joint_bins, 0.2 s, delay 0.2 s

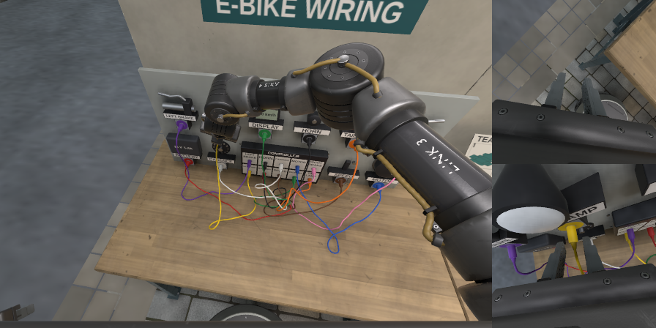R joints 93 -11 -116 66 -52 -22 3, 668 87 1071, 60 13 -79, -15 -95 -27, 28. L joints 33 99 -121 128 28 -36 -87, 178 551 944, 39 17 -90, 39 -92 0, 28. Torso joints 904. Base. Head 0 52. Camera 127 1 1593, 62 0 -78, 0 -100 0

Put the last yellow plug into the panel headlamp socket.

133 136 133 163 107 134 154 65 128 127 128 127 128 128 128 64 129 128 128 128 128 128
